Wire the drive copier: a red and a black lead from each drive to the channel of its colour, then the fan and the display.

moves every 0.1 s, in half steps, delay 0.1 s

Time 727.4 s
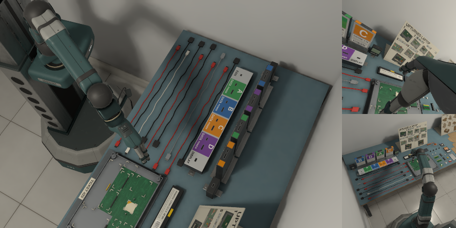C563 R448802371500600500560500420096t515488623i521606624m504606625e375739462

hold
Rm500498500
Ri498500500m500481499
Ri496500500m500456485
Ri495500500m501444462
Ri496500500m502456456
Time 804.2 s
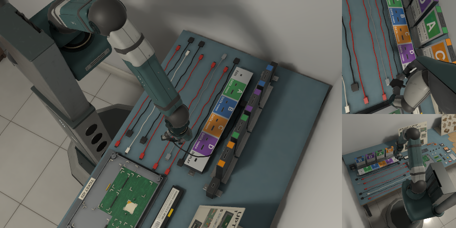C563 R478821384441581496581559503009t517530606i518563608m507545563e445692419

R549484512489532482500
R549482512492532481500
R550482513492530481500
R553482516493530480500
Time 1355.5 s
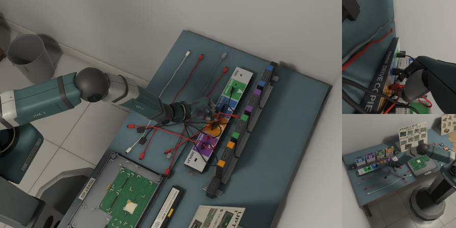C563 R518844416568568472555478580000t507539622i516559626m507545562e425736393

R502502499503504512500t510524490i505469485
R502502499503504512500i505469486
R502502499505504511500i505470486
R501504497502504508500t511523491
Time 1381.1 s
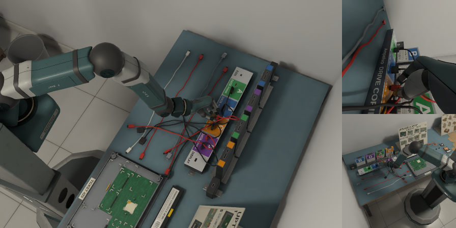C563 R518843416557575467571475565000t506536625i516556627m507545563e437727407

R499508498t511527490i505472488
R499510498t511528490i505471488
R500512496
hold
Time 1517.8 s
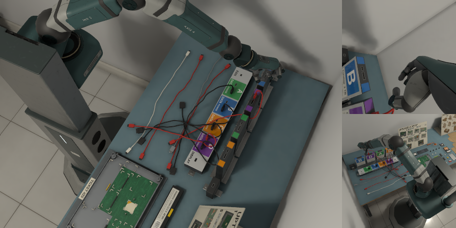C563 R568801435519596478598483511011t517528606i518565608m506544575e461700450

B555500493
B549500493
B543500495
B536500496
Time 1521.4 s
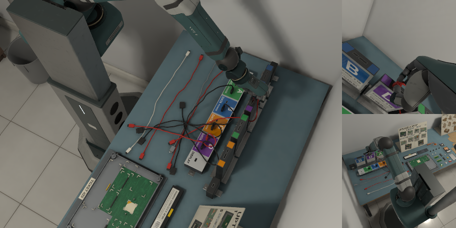C563 R554818423502600504588500452002t517532606i519555609m506544573e471702456

Ri500495499
Rt500503499i500497498
Rt501507498i501494496m500500499
Rt501511495i502491493m500500497
Rt501510495i502490493
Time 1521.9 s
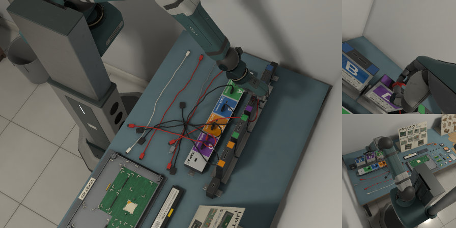C563 R554818423502600504588500452000t517533606i519553609m506544572e471702456

Rt501510495i502489493m500500497
Rm500500497
Rm500500497
Rm500500497
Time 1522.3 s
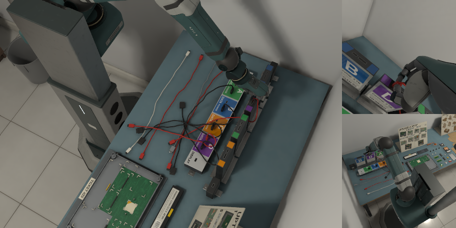C563 R554818423503600504588500452000t518535606i520553609m506544567e471702456

hold
Ri501488493m500500497
hold
hold
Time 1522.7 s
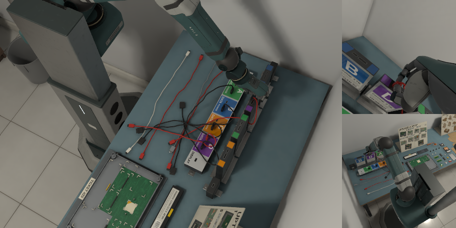C563 R554818423503600504588500452000t518535606i520553609m506545564e471702456

hold
hold
hold
R498506501t500508496i501490494m500500499
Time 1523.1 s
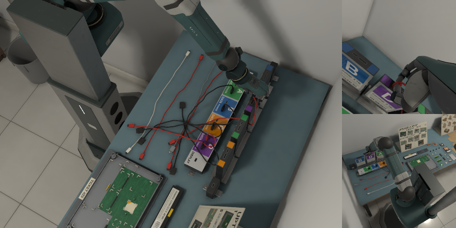C563 R554818423503600504588500452000t518535606i520553609m506545563e471702456

Rt500506497i501491495
R500508500t500505498i500493496
R501510502t500504498
Rt500503499i500494497
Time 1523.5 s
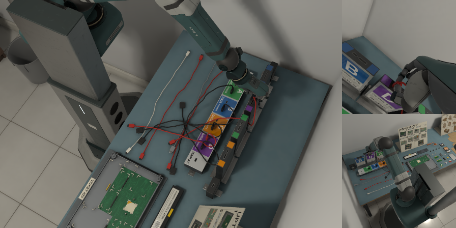C563 R554819423503600504588500452000t517535606i519553609m506545562e471702456

R500508500m500500501
Ri501494497m500500502
Rt501502499i501495497m500499503
Rm500499503
Rm500499503
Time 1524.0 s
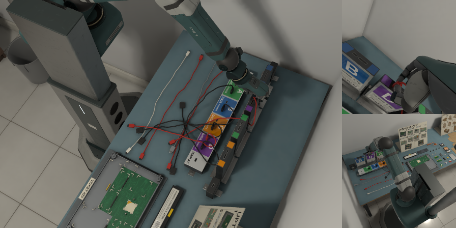C563 R554819423503600504588500452000t517534606i519553609m506544564e471702456

Ri501495498
Rm500500502
Rt500505498i501493496m500500502
Rt501511495i502488493
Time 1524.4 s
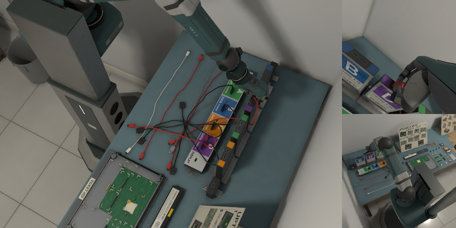C563 R554819423503600504588500452000t518534606i519553609m506544566e471702456

Rt502517491i504482488m501500500
Rt502518489i504481486m500501499
Ri504481486m500501498
Rm500501498
Rm500500498
hold
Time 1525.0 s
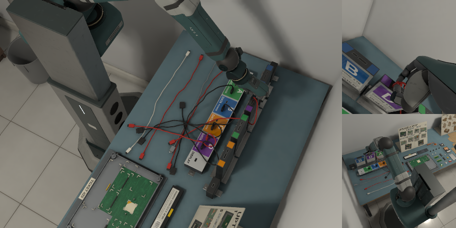C563 R554819423503600504588500452000t518535606i519553609m506545564e471702456

hold
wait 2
R500504500t503520488i505480484
R500500500t503521487i505479483
R500496500
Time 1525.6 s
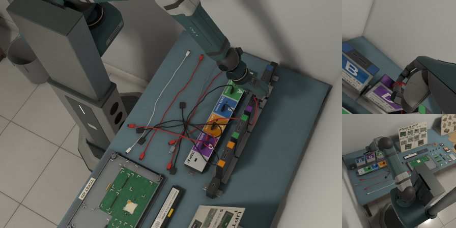C563 R554819423502600504588500452000t518535606i519553609m506545563e471702456

R500492500
R500490500
R500488500
R499488498
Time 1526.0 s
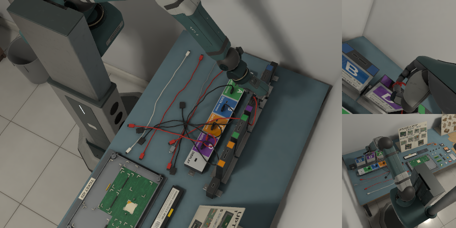C563 R554818423502600504588500452000t518534607i519552609m506545563e471701457

R499488498t502522485i505479482
hold
R498494501
hold
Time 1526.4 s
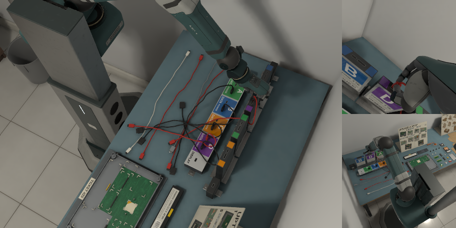C563 R554816423502600504588500452000t518534607i519552609m506545563e470700457

hold
hold
hold
R497488502
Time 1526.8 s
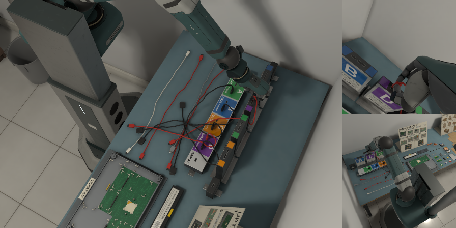C563 R554816423502600504588500452000t518534607i519552609m506545563e470700457

R492472503
R485462510
R471464518500498500500
R455484533497496500500
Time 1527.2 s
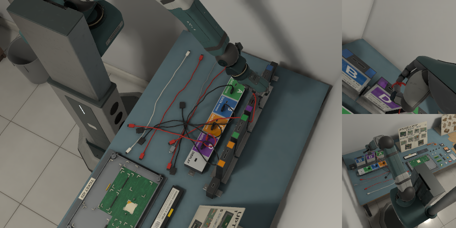C563 R552810424503600504588500453000t518534607i519552609m506545563e466694459

R443510547496492498500
R437528555496490498500
R438530551497492500500
R462520533498494501500
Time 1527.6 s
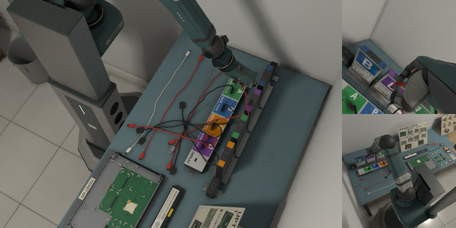C563 R539813434504600501590497458000t518534607i519552609m506545563e463689462

hold
hold
R500500500
B499500500
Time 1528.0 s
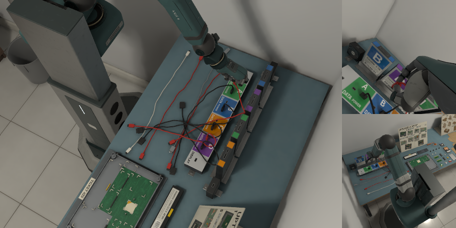C563 R536814436503600501591497459000t518534607i519552609m506545563e463688463

R500500500 B491500500
B476500500
B460500501
B451500501
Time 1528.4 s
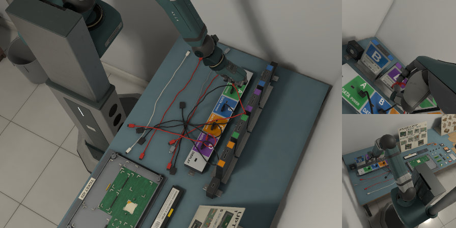C563 R534815431503600500591498459000t518534607i519552609m506545563e459688455

B451500501
B458500500
B471500500
hold
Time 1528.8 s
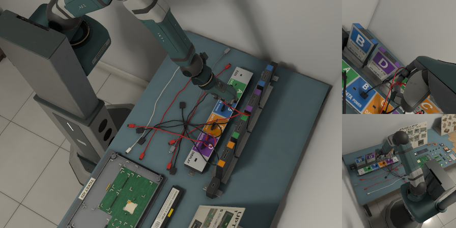C563 R524814414503600501591497459000t518534607i519552609m506545563e450688439

hold
hold
hold
hold
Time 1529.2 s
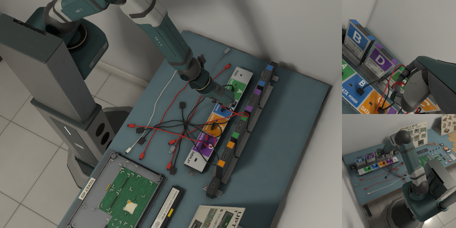C563 R524814413503600500591497459000t518534607i519552609m506545563e450688439

hold
hold
R470514521497496500500
R444530536496494498500
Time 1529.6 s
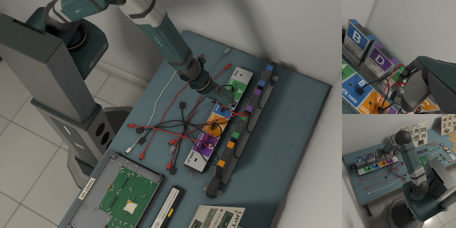C563 R523815413503600500591497460000t518534607i519552609m506545563e450688439

R449556532
R474576515499498498500
R494588499
R507582492500500500500
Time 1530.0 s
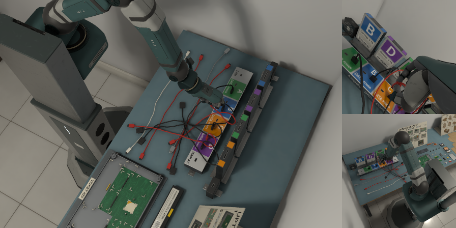C563 R514828418504600499592495462000t518534607i519552609m506545563e456696437

R514568489
R522554486
R524540486
R521526488500500500500
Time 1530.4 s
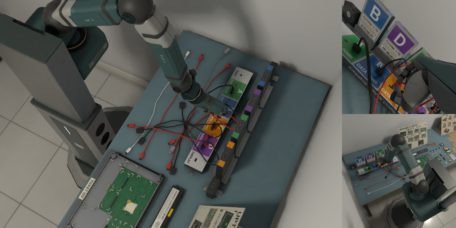C563 R518842416504600498592496462000t518534607i519552609m506545563e462708434

R512512493
hold
hold
hold
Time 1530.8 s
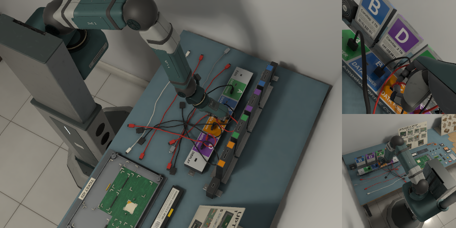C563 R520844414504600498592496462000t518534607i519552609m506545563e463710434

R500502500502502499500
R499504498503504500500
R499504498503504500500
R499504498
hold
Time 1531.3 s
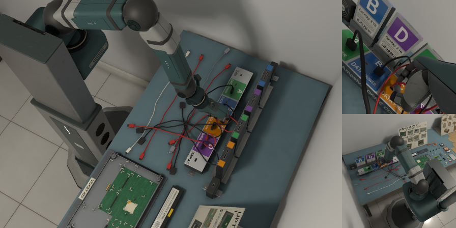C563 R520845414504600500591496460000t518534607i519552609m506545563e463710434

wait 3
R501502502
hold
R500504500
R500504500
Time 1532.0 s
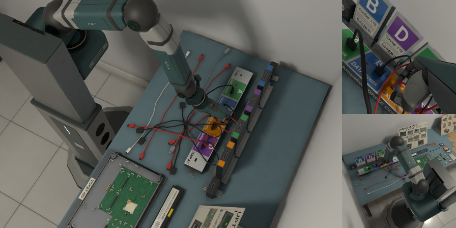C563 R520845414504600500591496460000t518534607i519552609m506545563e463711434

R500506500
hold
hold
hold
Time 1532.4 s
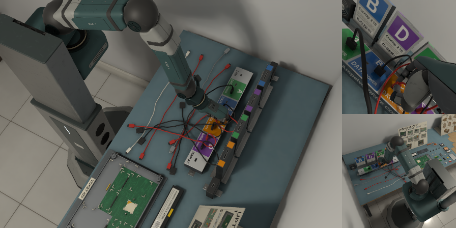C563 R520846414504600500591496460000t518534607i519552609m506545563e463711434

R502504499502502499500
R502506499
hold
R501508502
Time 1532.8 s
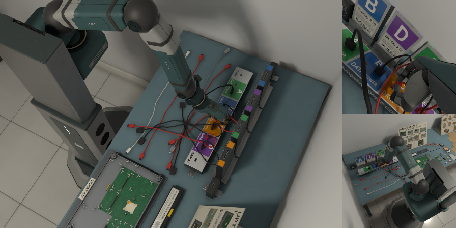C563 R520846414505600501591496459000t518534607i519552609m506545563e463711433

R500508500500502500500
R500508500
R500508500501502502500
hold
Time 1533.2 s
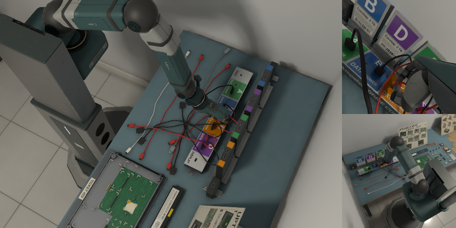C563 R520846414505600501591496458000t518534607i519552609m506545563e463711433

R500508500500500500500
hold
hold
R500510500
R500512500
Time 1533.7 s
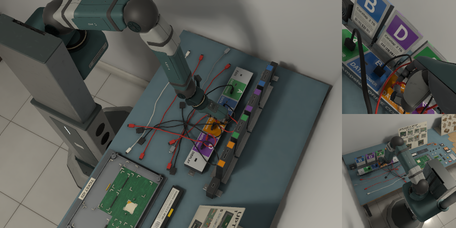C563 R520846414505600501591496458000t518534607i519552609m506545563e463711433

R500512500
R500512500
hold
R500514500
hold
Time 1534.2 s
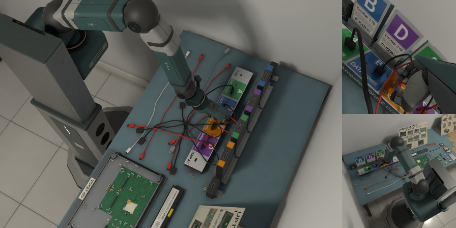C563 R520846414505600501591496458000t518534607i519553609m506545563e463712433

hold
hold
hold
R500506500
R500504500
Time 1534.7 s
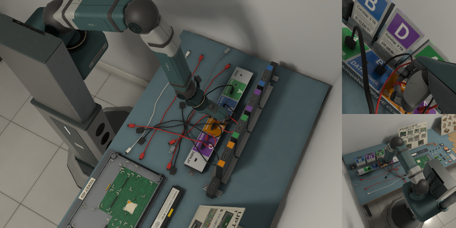C563 R520847414505600501591496458000t518534607i519552609m506545563e464712433

R500500500
R500498500
R500496500
R500494500
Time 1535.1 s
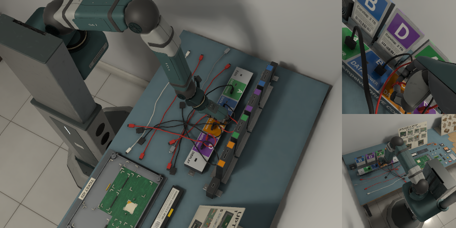C563 R520847414505600501591496458000t518534607i519552609m506545563e463712433

hold
hold
R500496500t502521487i504481485m500500501
R500500500t501512494i502492492m500501503
Rt500501499i500505497m500497507
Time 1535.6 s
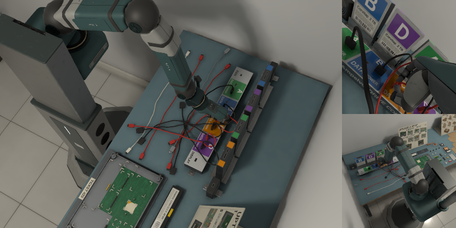C563 R520847414505600501591496458000t518534607i519552609m506545564e464712433

Rt500497499i499510498m500497508
Rt500496499i499511499m500499510
Rt500496499m500501508
Ri499503501m500502507
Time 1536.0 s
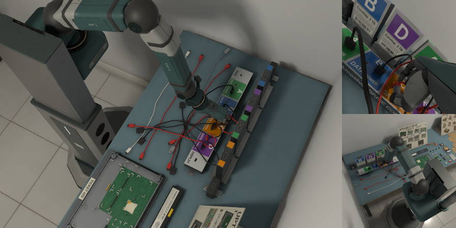C563 R520846414505600501591496458006t518531606i518563607m506543572e463712433

Rt499500500m500501505
Rm500501505
Rt500501500i500499500
hold
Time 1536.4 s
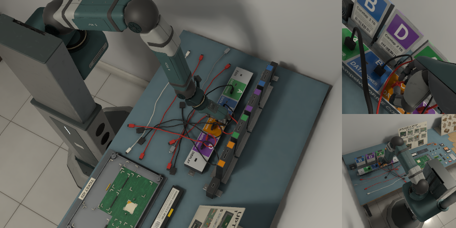C563 R520846414505600501591496458007t517531606i518564608m507543576e463712433

R500500500t500497501i500502500m499502502
R500488500
R500472500m499501501
R498452501t500499500m500501500
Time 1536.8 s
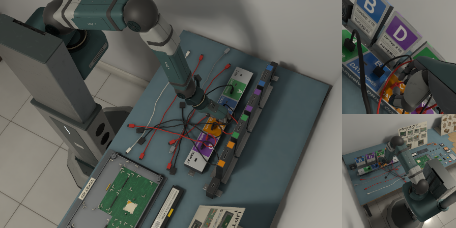C563 R520843414505600501591496458011t517528607i518565608m506544577e462709434

R495434504m500500499
R488420514m500500498
R483414526502500499500m500499498
R474428551504498499500
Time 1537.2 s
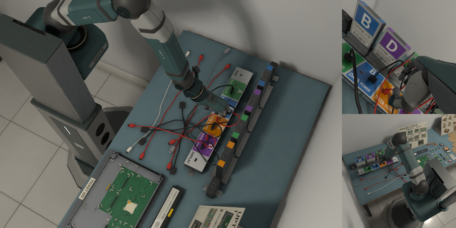C563 R518827417506600502591495458011t517528607i518566608m506544575e455695438

R465452576507496499500
R463478592509494498500
R467498597510494497500
R478516599513498494500
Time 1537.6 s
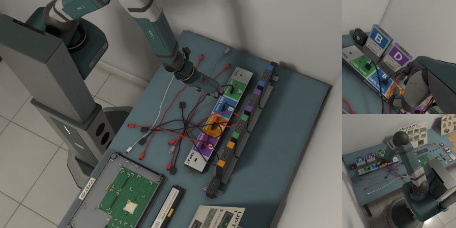C563 R510821434507599507592496461011t517528607i518566608m506544575e451687446

R489530600517502492500
R497542599520502490500
R500550597521504491500
R499552592523506490500
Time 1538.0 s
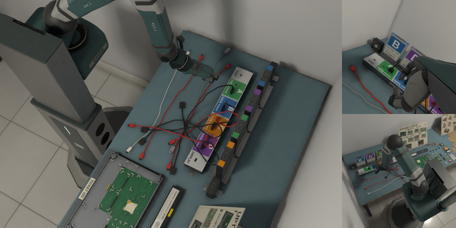C563 R509829455514597520591496459011t517528607i518566608m506544575e459694455

R498554591524506489500
R492554590524506489500
R485554588525504490500
R480550582525504490500
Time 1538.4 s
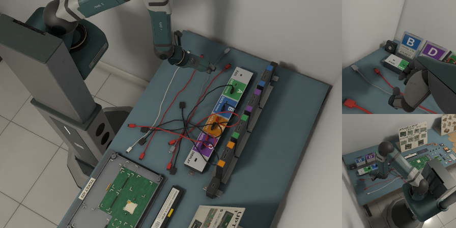C563 R508840474522591536589496454011t517528607i518566608m506544575e467707465

R477544574524504491500
R477536559519502495500
R479526544515502496500
R487514526
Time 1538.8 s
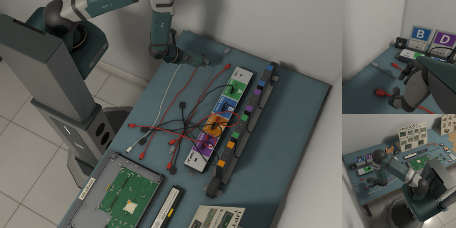C563 R504848487527583548588499452011t517528607i518566608m506544575e471718474

R496504511504500499500
hold
R500500500500500500500
R500502500498498501500
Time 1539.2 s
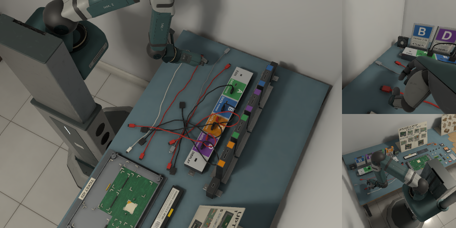C563 R503848488528582550588500452011t517528607i518566608m506544575e471719475

R508512507492492503500
R514524514487486506500
R515534519485482507500
R513536520488484507500
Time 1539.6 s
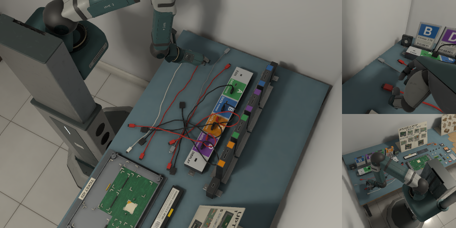C563 R505853491521587545591499460011t517528607i518566608m506544575e472721477

R509532518
R507524515500496500500
R503514510
hold
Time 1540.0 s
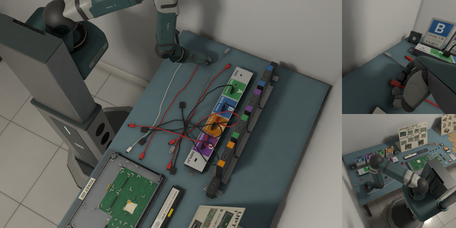C563 R506858494518588544593499464010t518529606i518565608m506544575e472725479

Rt500505500i500495500
hold
hold
Ri501495500
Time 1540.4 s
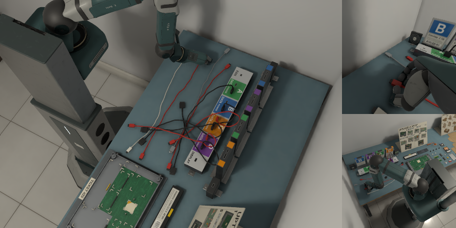C563 R507858494518588544593499464005t518533606i518562608m506543574e472726479

Ri501495500
Rt499497500
Rt500501499i500498498m500500499
Rt500506497i500495496m500500497
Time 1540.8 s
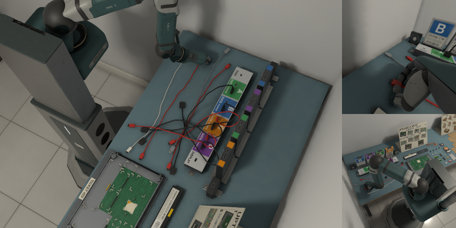C563 R507858494518588544593499464004t518532606i519559608m506543574e472726479

Rt501510496i501492495
Rm500500497
Rt501510496i502490496m500500497
Rm500500497
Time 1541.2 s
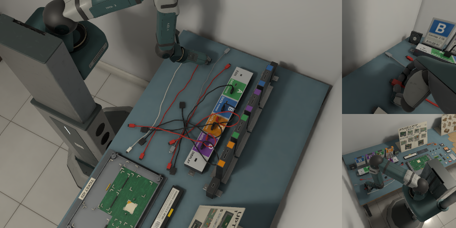C563 R507858494518588544593499464002t518534605i518559607m506544571e473726479

Rm500500497
hold
Rt500511495i501490495m500500497
hold
Rm500500497
